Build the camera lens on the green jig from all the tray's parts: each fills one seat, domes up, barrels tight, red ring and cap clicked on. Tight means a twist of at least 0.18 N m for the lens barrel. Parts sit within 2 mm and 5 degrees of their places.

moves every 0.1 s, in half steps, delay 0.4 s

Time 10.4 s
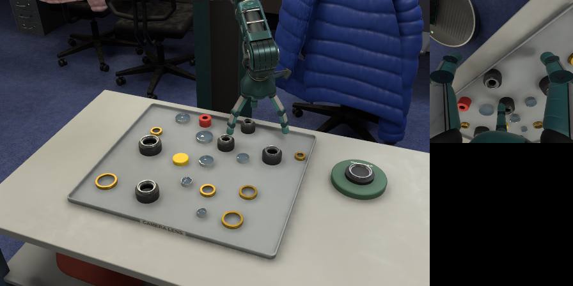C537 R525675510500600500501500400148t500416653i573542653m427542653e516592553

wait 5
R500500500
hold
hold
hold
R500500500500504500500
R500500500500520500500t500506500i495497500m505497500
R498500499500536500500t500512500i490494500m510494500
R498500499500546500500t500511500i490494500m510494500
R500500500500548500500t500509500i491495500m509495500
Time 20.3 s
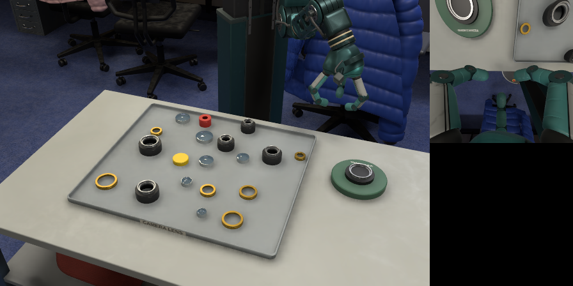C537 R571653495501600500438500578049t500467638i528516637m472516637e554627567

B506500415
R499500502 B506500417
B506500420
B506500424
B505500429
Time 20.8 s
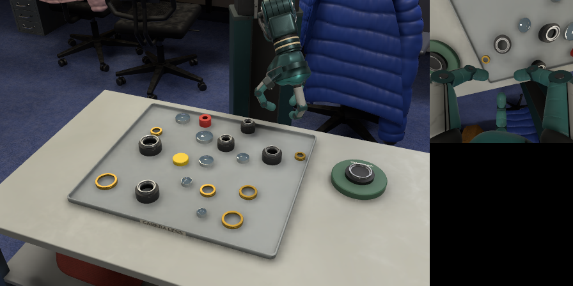C537 R537653489501600500465500594049t500467638i528516637m472516637e543627562

B505500435
B504500443
B504500451
R501500498 B503500458
B503500466
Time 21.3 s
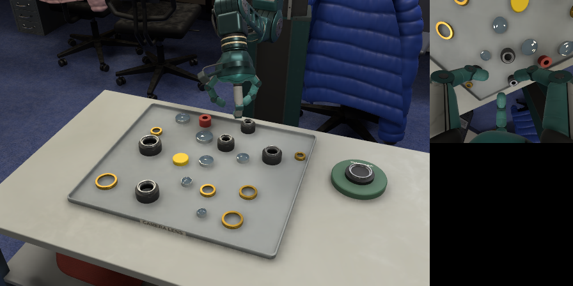C537 R507653492501600500492500600049t500467638i528516637m472516637e532627561

B502500476
R503498500 B501500486
hold
hold
hold
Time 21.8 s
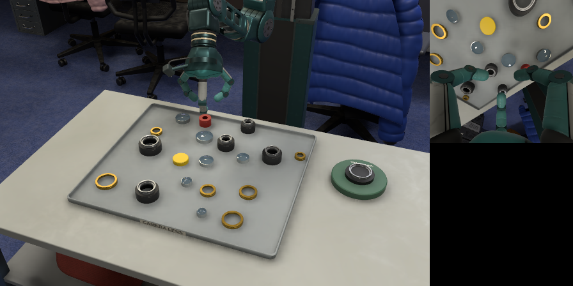C537 R490653497501600500507500600049t500467638i528516637m472516637e526627562

hold
hold
R500498500
R500482503500502500500
R502474507500504500500
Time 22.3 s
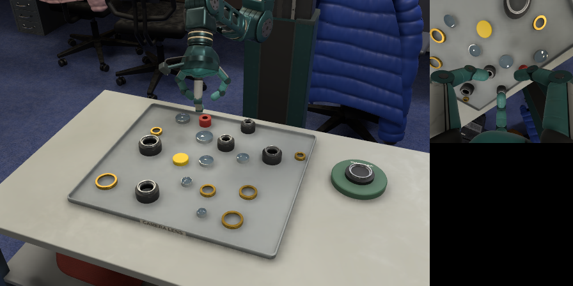C537 R489653498500600500509500600049t500467638i528516637m472516637e525627562

R503506512500506500500
R503554515500506500500
R505588516500506500500
R503594512500506500500
R503580510
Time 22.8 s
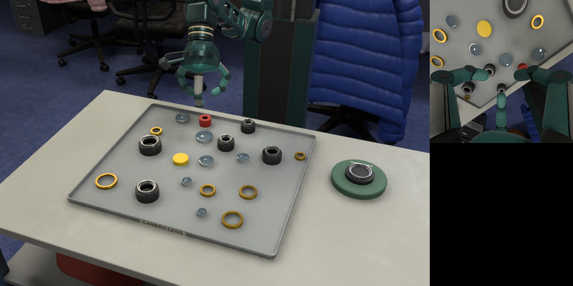C537 R489650499500600500511500599049t500467638i528516637m472516637e524627561

R501556506499502502500
R499534502499502502500
R500520500
R500510500
hold
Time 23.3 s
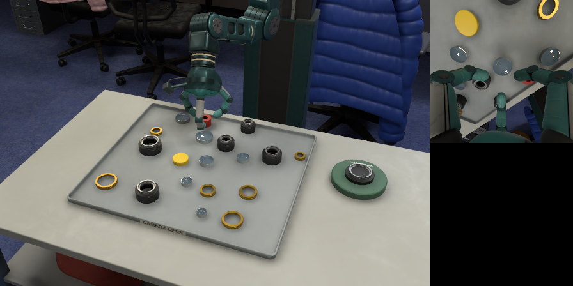C537 R490670502501600500515500599049t500467638i528516637m472516637e531629570

R500500500
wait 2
R502522501
R503544502
R503552502
R502544501
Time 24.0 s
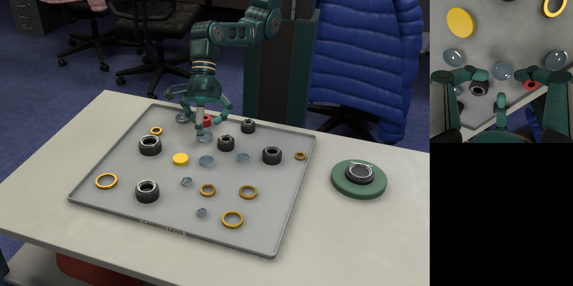C537 R490674502500600500516500599049t500467638i528516637m472516637e532629571

R500528500
hold
R500500500
Rt500502499i498499499m502499499
Rt500505499i496498499m504498499
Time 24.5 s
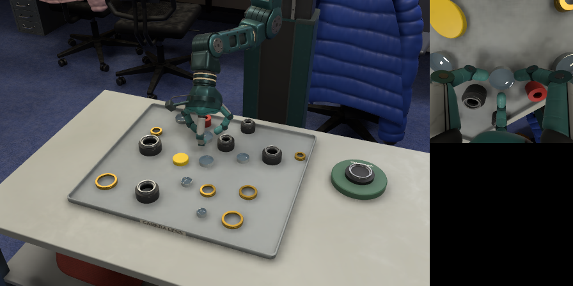C537 R490683503500600500516500599049t500467638i528516637m472516637e533629573

hold
Rt500498501i501500500m504497500
Rt500497500m505497500
Rt500499500i498499499m501499499
Rt500502499i494497498m503498498
Rt500503499
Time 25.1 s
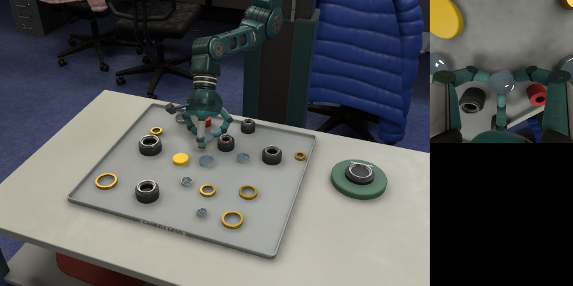C537 R490684503500600500516500599044t500470637i527516637m474515637e533629573

Rt500503498i495497498
hold
hold
R508474496500496500500
R521446489500492500500
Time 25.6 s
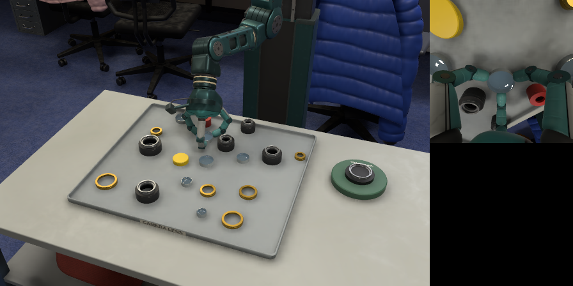C537 R490684503500600500516500599043t500468637i526515637m477513636e533629573

R546432477500484500500
R569436467500478500500
R584446461500472500500
R590456456501470498500
R593466453501468498500
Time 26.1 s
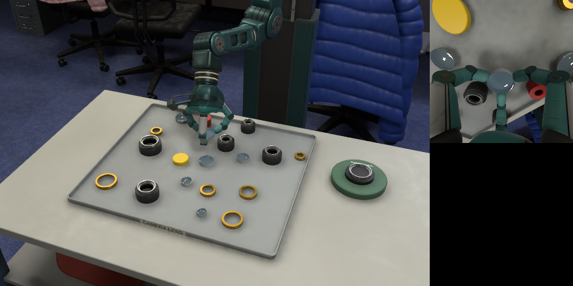C537 R491681502500600500514500599042t500468637i526515637m477513636e533629573

R597472451501468498500
R598478452500470500500
R598482452498470499500
R598488452500472497500
R598490452500474497500
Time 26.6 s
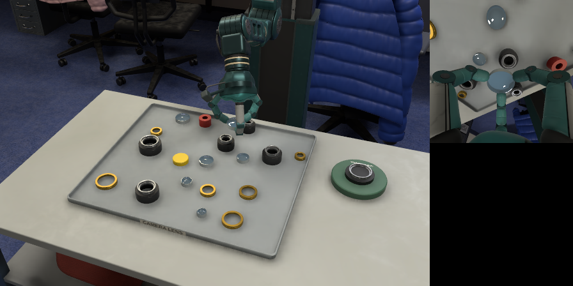C537 R511667493500600500492500600042t500468637i526515637m477513636e533629568

R601492452500474497500
R599496451498474499500
R598500452498476499500
R598502452498480499500
R600506454500480497500
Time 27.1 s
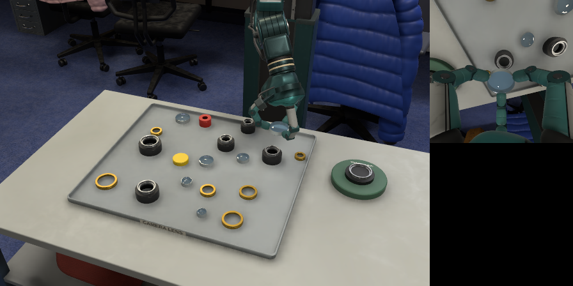C537 R539662480500600500463500593042t500468637i526515637m477513636e536627558

R598512452500482497500
R594522454498484499500
R585528460498486499500
R559532473498490499500
R529532485i495498498m503498498
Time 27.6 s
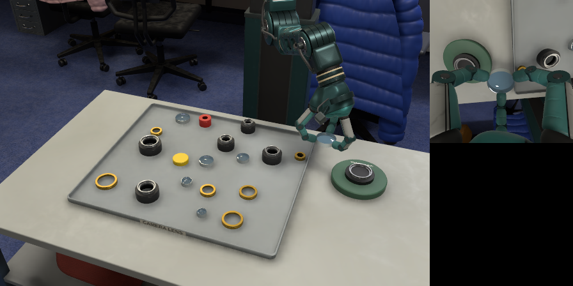C537 R565662468500600500445500584042t500468637i526515637m477513636e543623544

R509528495
R501518498
R497508500
R497506500
hold
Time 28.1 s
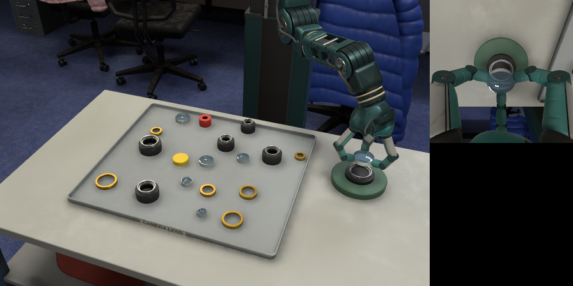C537 R583668459500600500436499577042t500468637i526515637m477513636e551617535

R500502500
Ri495499498m502498499
hold
hold
hold
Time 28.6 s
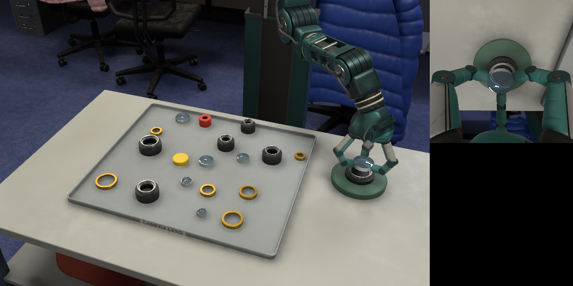C537 R584672459500600500437500577042t500468637i526515637m477513636e551617535

R497512500i495499497m502498499
R496522502i495499497m502497499
R496524502i495499498m502497499
R499516502t500502499i496499499m502498499
R499508502t500501500i499500500m501499500
Rt500499501i501500500m499500500
Ri501501500m499501500
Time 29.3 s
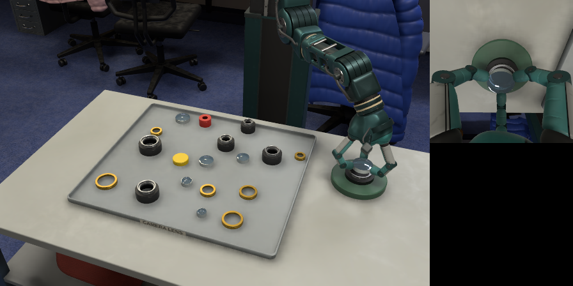C537 R583674459500600500437500577042t500468637i526515636m477513636e551617535

Rt500498503i502501501m498501499
Rt500497505i502501502m498501499
Ri502501503m498501500
Rt500496504
hold
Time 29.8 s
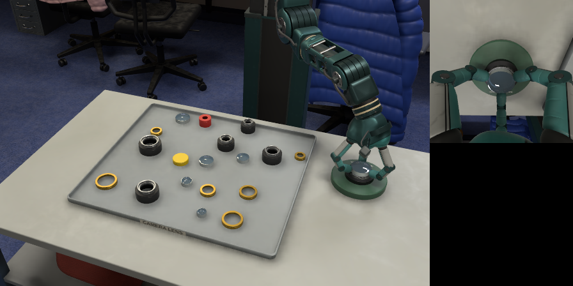C537 R583676459501600499437501577044t500468637i527516636m476514636e550617535

R500508500t500495501
Rt500496500
Rt500497499
Rt500498500m499501500
Rt500500501m496502503
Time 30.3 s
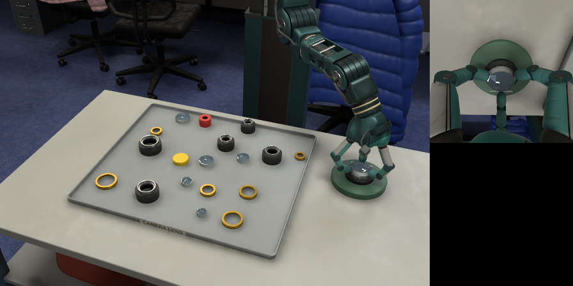C537 R583676459501600499437501577047t500468639i530517639m474515636e550617536

Rt500501501
Rt500501501i501500501
hold
R500498500t500501500
R500496500
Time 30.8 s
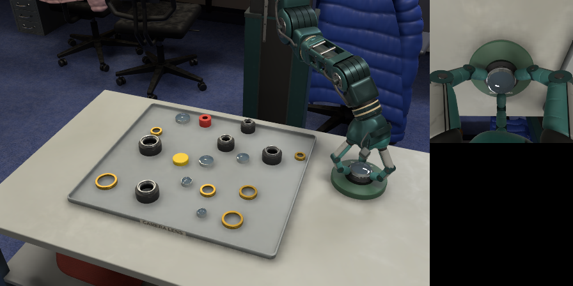C537 R583677459500600500437500577051t500465639i530517639m472516637e551617535

hold
Rm500500501
hold
Rt500499501
R497496500t500498502i501500501m499501502
R487474500500502500500
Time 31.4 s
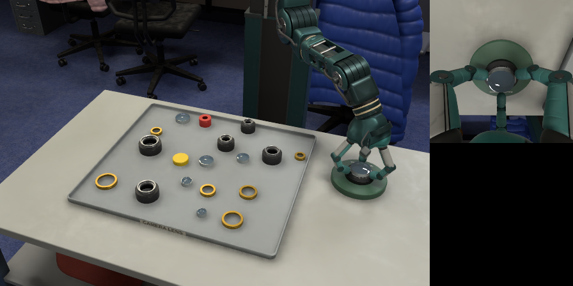C537 R583676459500600500437500577052t500466639i530518640m471517639e551617535

R472450501500506500500
R446436501500512500500
R423434501500518500500
R406440500500522500500
R400448501502524501500
R399456500502526501500
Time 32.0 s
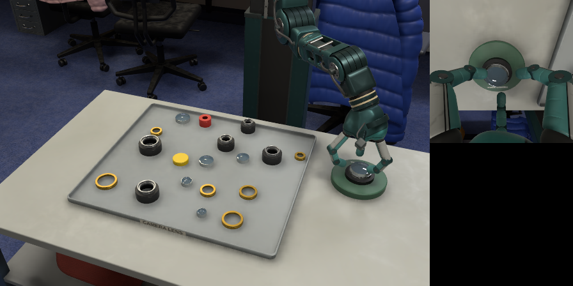C537 R579669459501600500439501579055t500464641i531518641m469518641e549618536

R396460500502526501500
R393462500500528500500
R393464500500528500500
R393468500502528501500
R393470500502528501500
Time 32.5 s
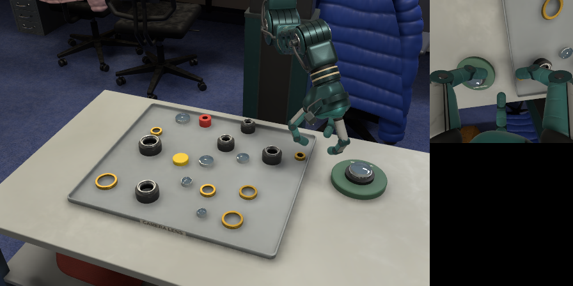C537 R554655459501600499457501590055t500464641i531518641m469518641e541620537

R392470499500528500500
R392474499499528502500
R390476501500526503500
R392476502502526501500
R390478501500526500500
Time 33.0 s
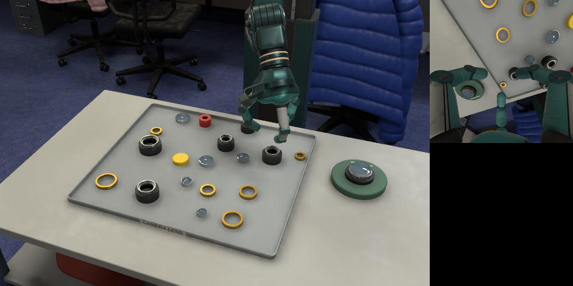C537 R526647459501600499481501598055t500464641i531518641m469518641e532619536

R390480501499526502500
R390482501499526502500
R390482501499526502500
R390484501502524501500
R389486502502524501500
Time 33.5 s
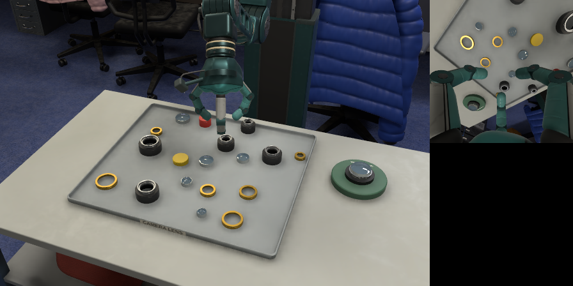C537 R498641459501600499505501600055t500464641i531518641m469518641e520615532

R388490501499522502500
R388492501499522502500
R390496501499520502500
R390500501499520502500
R392510502499518502500
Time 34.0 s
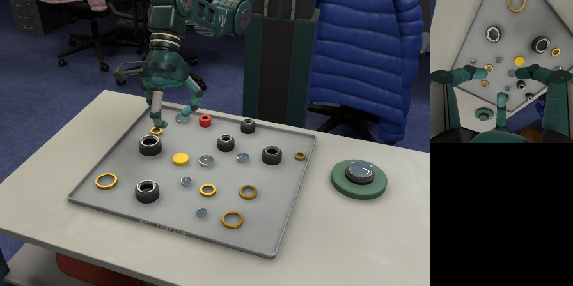C537 R469636459500600499527501596055t500464641i531518641m469518641e507607528

R398518501499518502500
R424528499499512502500
R454532497498508503500
R481524498
hold
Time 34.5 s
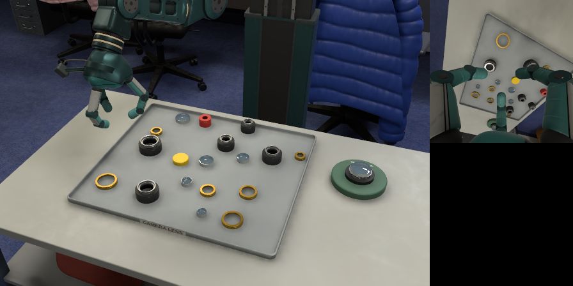C537 R440637459500600499544501590055t500464641i531518641m469518641e492594525

hold
hold
hold
R500508500e498506499
R500522500e498518499
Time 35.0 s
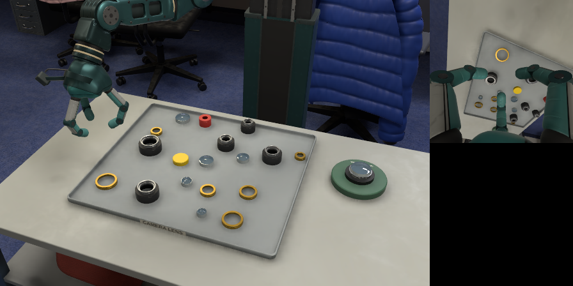C537 R431642459499600498548502587055t500464641i531518641m469518641e485587523

R500536500e498532499
R500548500e498540499
R500548500e498540499
R500544500e498538499
R500538500e498538499
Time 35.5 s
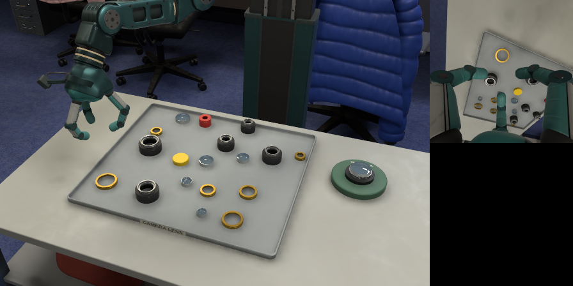C537 R431645459499600498548502588055t500464641i531518641m469518641e486589523

R500538500e500538500
R500536500e500538500
R501538498e500538500
R501538498e498538499
R500536500e498538499
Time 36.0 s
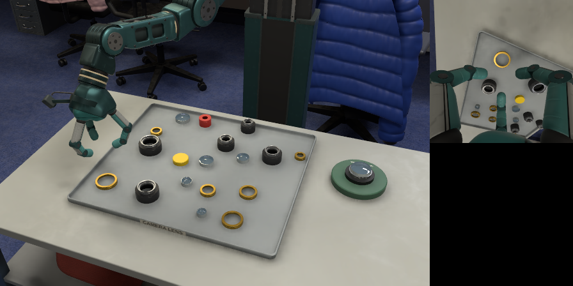C537 R431657459499600498548502588055t500464641i531518641m469518641e486599523

R500536500e500538500
R500536500e500538500
R502536501e500538500
R500526500e500536500
R500512500e498526499
